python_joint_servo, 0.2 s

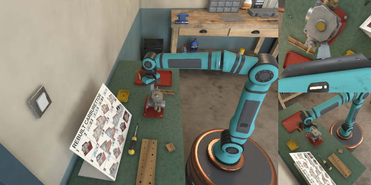R joints -4 -1 100 1 82 33, 640 46 122, -4 2 -100, 48 88 0, 0. Camera 338 846 871, 33 -67 -66, -91 -41 -4
arm.servo_j([-0.070, -0.012, 1.751, 0.025, 1.438, 0.568])
arm.gripper.move(0.000)

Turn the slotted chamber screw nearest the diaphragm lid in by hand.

arm.servo_j([-0.069, -0.012, 1.751, 0.026, 1.440, 0.568])
